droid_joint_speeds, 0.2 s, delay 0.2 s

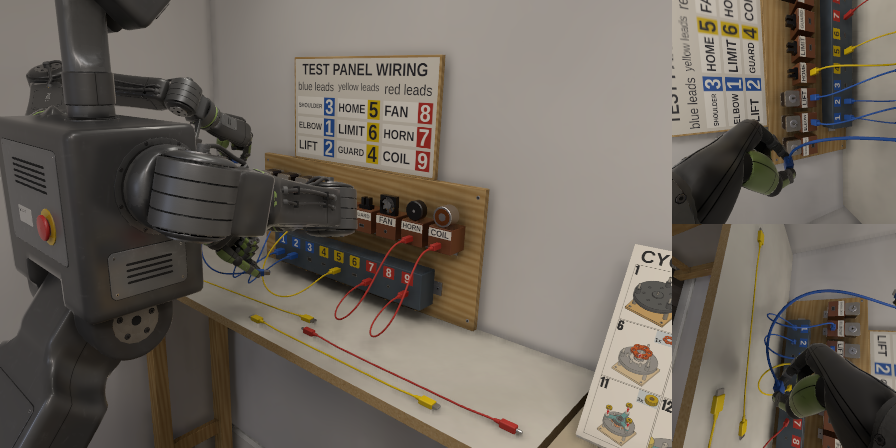R joints 76 -9 -104 108 21 -105 51, 381 111 100, 53 -46 -72, 66 75 1, 3, tips 15 34 124, 16 60 125, 7 45 63, -10 43 56, -22 42 51. L joints 138 64 -124 130 57 -69 21, 478 300 310, 41 58 -71, -82 58 0, 4, tips 15 -33 124, 17 -59 126, 7 -45 63, -11 -43 56, -22 -42 51. Torso joints 410. Base. Camera -296 -762 509, 70 66 -27, 69 -73 1

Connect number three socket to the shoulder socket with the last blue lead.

[-0.17, 0.41, 0.22, -0.10, -0.26, 1.03, -0.76, 1.00, 0.000, 0.000, 0.000, 0.000, 0.000, 0.000, 0.000, 0.000, 0.000, 0.000, 0.000, 0.000, 0.000, 0.000, 0.000, -0.47, 0.41, 0.11, -0.12, -0.06, 0.67, -0.77, 1.00, 0.000, 0.000, 0.000, 0.000, 0.000, 0.000, 0.000, 0.000, 0.000, 0.000, 0.000, 0.000, 0.000, 0.000, 0.000, -0.004, 0.000, 0.000, 0.00]
